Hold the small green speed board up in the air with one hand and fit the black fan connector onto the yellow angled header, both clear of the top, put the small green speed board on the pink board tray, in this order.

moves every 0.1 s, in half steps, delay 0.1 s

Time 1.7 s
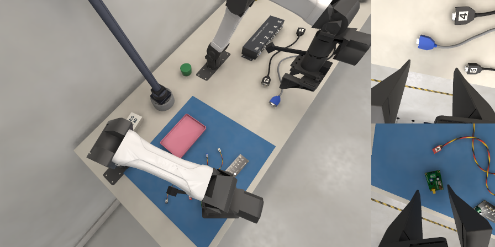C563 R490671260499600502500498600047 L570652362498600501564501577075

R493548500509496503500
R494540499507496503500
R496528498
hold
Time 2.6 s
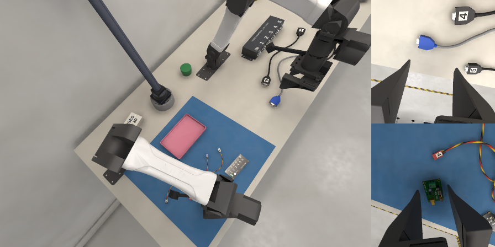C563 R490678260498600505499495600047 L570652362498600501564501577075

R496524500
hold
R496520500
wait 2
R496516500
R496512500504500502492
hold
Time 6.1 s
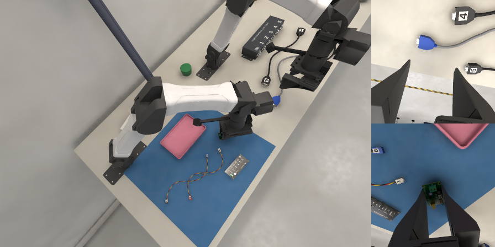C563 R509676319497600503486496599029 L570652362498600501564501577075

R496532493
R496526493
hold
hold
R498516494498502501516
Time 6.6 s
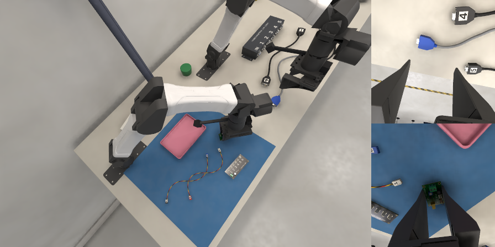C563 R509678319497600503486496599029 L570652362498600501564501577075

R501510494
R501510494
R502506496
R505490497499502498500
R508472497501502497500
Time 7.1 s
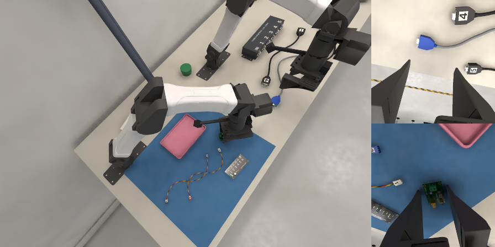C563 R509678319497600503486496599045 L570652362498600501564501577075

R509454496500502496500
R508444497501502494500
R507452496
R505464497
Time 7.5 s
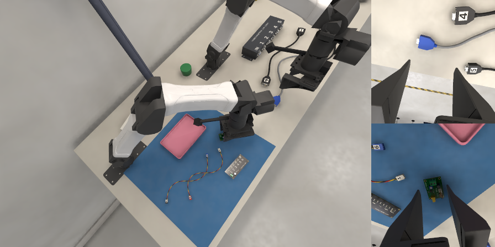C563 R510674319497600503486496599045 L570652362498600501564501577075

hold
hold
R487464480501498497495 L478502484496488505493
R463450462499490498500 L449504466492474510486
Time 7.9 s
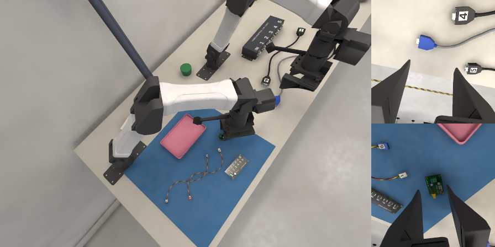C563 R509672318497600503486496599045 L570652361497600501564501577075

R435444432500470496494 L415508443489462516500
R411450410500450496492 L387508425491458520493
R394464390500438496495 L371508414492458522500
R384476382500436496493 L365510413497458521493
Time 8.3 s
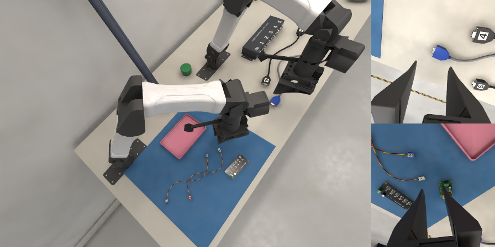C563 R499663307499600503468497595030 L556654352488599495546510588054

R378486381499436498500 L367518415502458525500
R375492383499438498500 L367528412507458526500
R378500384499436498500 L368530414510458527500
R379508385498436497500 L368536414513460527500
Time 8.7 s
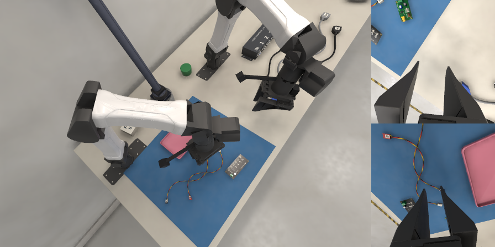C563 R479661287499600503435497576025 L535657337476597492521514597047

R386516390499436498500 L374542422518460529500
R397522402499438498500 L383548430520462527500
R418528424500444500500 L408550445521466525500
R439530449499452498500 L430548462519470521500
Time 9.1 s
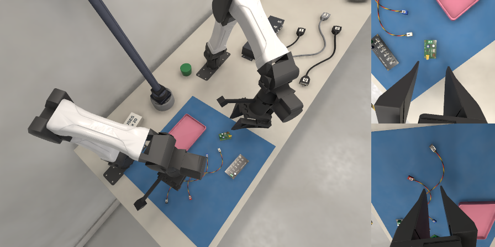C563 R461664268499600502412498547025 L515663323464593492496507600047

R465524472499468498500 L458534479514480515500
L477522491
R493504493
hold
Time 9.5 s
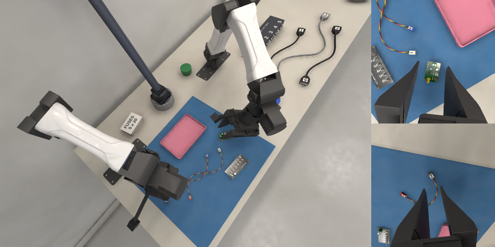C563 R456667264499600502405498531025 L509667319458591494485500599047

R495502496500500500500 L494512502
R496514498501498502500 L498520504505500504500
R497528499504494502500 L500532507
R498540497507490503500 L504544509508500505500
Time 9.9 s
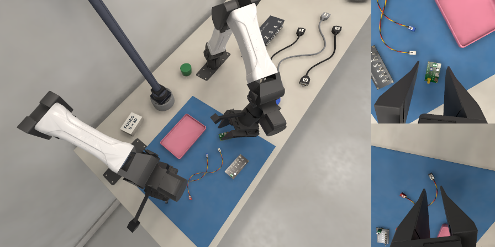C563 R456668263499600502405498530025 L509668319458591495485499599047

R498548497507490503500 L507550510508500505500
R498544497507490503500 L507548507
R497534499 L506540506505500504500
R497522499 L502528503504500502500
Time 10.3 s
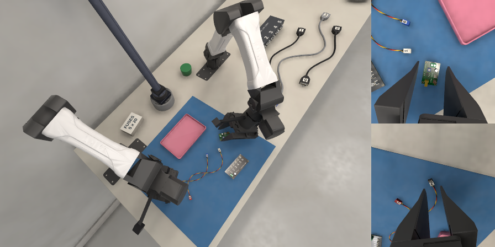C563 R456675263497600505403496524025 L510675320457590498485495599047

R498514501503498501500
hold
hold
R498516501 L499520503504500500500
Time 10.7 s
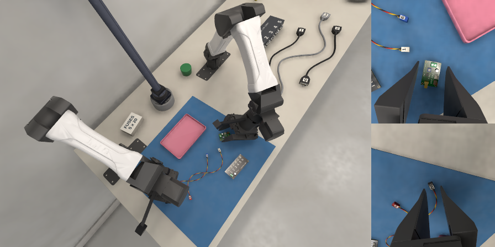C563 R456676263497600506403496523025 L510676320457590499485494599047

R499522503504500500500 L499528503505498497500
R498524504 L500530504507498496500
R498520504 L500528504
L498522504504500500500
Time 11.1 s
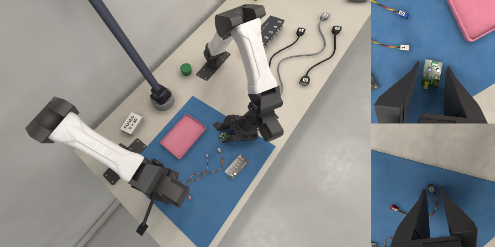C563 R456678263497600507403496523025 L510678320458591500484493599047

hold
hold
R502500499500500500500 L498516504
R502496496499500498492 L498514504503500501492
R504494495
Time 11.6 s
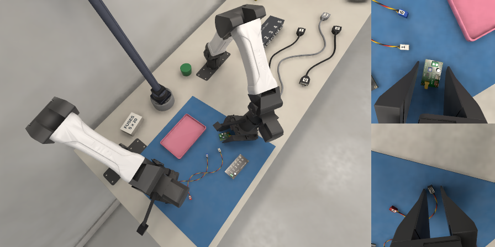C563 R455679263497600506403496524018 L510678320458591499484494599039

R505494497499500498492 L496514505504500500492
hold
R502496496499500498496 L498514504503500501492
hold
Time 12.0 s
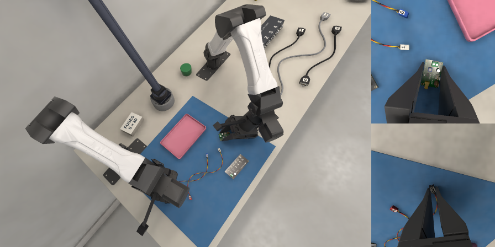C563 R456679263497600506403496523008 L510678320458591499484493598029

R503496498499500498497
hold
L496514505504502500492
hold
L498514504
R502496496499500498508
L498514504
